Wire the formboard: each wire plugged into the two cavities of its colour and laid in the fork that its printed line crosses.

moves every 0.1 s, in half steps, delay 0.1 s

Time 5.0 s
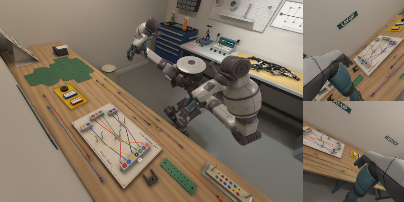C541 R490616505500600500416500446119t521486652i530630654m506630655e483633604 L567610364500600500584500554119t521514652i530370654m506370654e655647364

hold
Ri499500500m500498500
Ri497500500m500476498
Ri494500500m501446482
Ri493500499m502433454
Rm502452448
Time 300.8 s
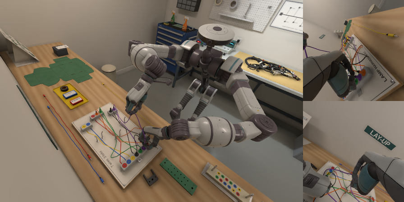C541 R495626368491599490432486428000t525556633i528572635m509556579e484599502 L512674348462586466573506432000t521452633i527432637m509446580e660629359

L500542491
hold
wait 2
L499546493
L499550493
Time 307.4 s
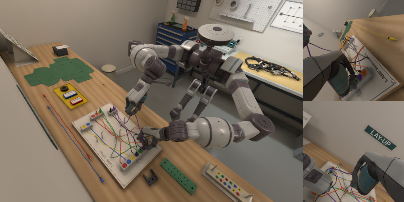C541 R495627367491599490432486428000t525556633i528572635m509556579e484599502 L511673348468591473573505432000t523451634i527432636m508446592e656627359

Lt504478486i505523485m500500496
Li505523484m500500496
Lt504477485m500500496
Lm500500496
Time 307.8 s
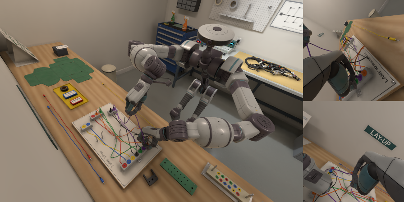C541 R495627367491599490432486428000t525556633i528572635m509556579e484599502 L511673348468591473573505432000t524451634i527433637m508446587e656627359

Lm500500496
hold
Lm500500496
hold
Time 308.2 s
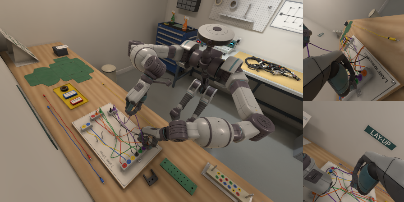C541 R495627367491599490432486428000t525556633i528572635m509556579e484599502 L511673348468591473573506432000t524451634i527433637m509446583e656627359

L500504500
L500510500m500499498
L501514498
L501520498
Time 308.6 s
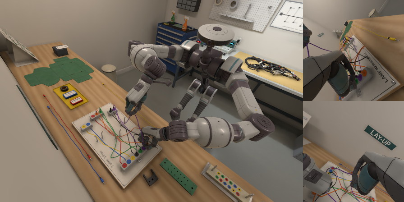C541 R495627368491599490432486428000t525556633i528572635m509556579e484599502 L511673348468591472573506432000t523451634i527433637m509445579e656627359

L501526498
L501530498
L502536496
L500540496
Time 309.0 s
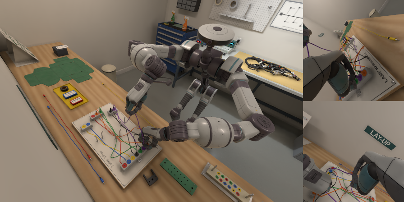C541 R495626368491599490432486428000t525556633i528572635m509556579e484599502 L511673348467590472573506432000t523451634i527433637m509445579e656628359

L500544496
L500550496
L501550494
hold
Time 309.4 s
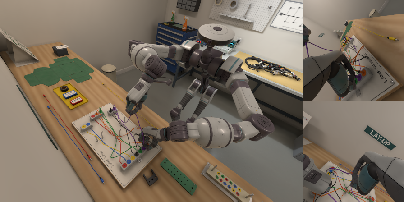C541 R496626368490599489432486428000t525556633i528572635m509556579e484599502 L512674348467590472573506432000t521451632i527432637m509445579e656629359

L499542493
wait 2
L498544495
L498550495
hold
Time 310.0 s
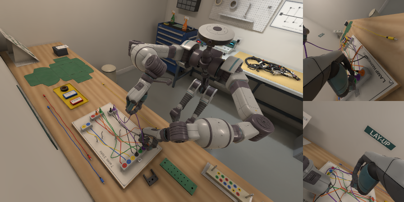C541 R496626368490599489432486428000t525556633i528572635m509556579e484599502 L512675348466590472573507432000t520451632i527431637m509445579e656630359

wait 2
L499554493
L499558493
L498562492
L498564492
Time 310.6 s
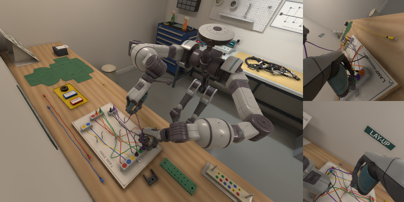C541 R496626368490599489432486428000t525556633i528572635m509556579e484599502 L512675348466590472573507432000t520451632i527431636m509445579e656630359

hold
hold
L499548493t507480490i505522486m500500501e497504501
L499530493t505492496i502510493m500501506e500496500
L501514494t504507500i500495498m500500507
